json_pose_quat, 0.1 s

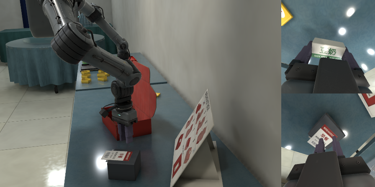R 262 -331 931, 1 1 -100, 64 -77 0, 26. L 309 635 870, 0 0 -100, -90 -43 0, 85. Base. Camera 222 -1498 1479, 9 95 -30, 99 -10 -4
{"right": {"position": [0.262, -0.331, 0.931], "rotation": [0.001, -0.941, -0.340, -0.008], "gripper": 0.026}, "left": {"position": [0.309, 0.635, 0.870], "rotation": [0.001, -0.844, 0.536, -0.001], "gripper": 0.085}, "base": [0.000, 0.000, 0.000]}

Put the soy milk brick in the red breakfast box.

{"right": {"position": [0.262, -0.330, 0.931]}, "left": {"position": [0.309, 0.636, 0.871], "rotation": [0.001, -0.846, 0.534, -0.001], "gripper": 0.082}}
